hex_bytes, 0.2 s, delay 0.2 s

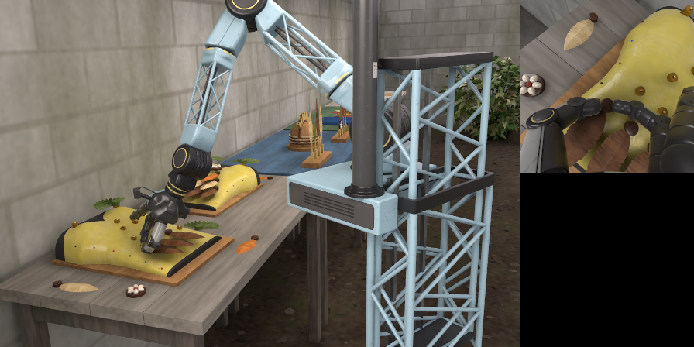R -348 531 1323, -55 83 0, -25 -17 95, 16, tips 0 -21 156, 30 124 158, 0 18 160, -30 125 156. Base. Camera 1399, -1 25 97, 100 4 0

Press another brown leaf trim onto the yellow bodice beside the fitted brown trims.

81B8007D9800800800FF1800800800800800800800800800800800800800800800
